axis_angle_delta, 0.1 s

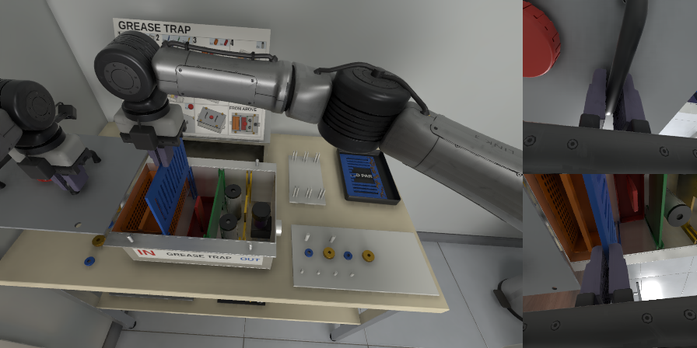R 588 141 283, 0 1 -100, -53 -85 0, 4. L 659 314 227, 1 1 -100, -53 -85 -2, 12. Base. Camera 213 156 615, 56 -36 -75, -49 -87 6

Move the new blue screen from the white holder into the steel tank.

right position: 0.0 0.0 -3.0; gripper: 0.0
left position: 0.1 0.0 0.2; rotation: 0.57 -0.82 0.00 0.8; gripper: 0.0
base: 0.0 0.0 0.0
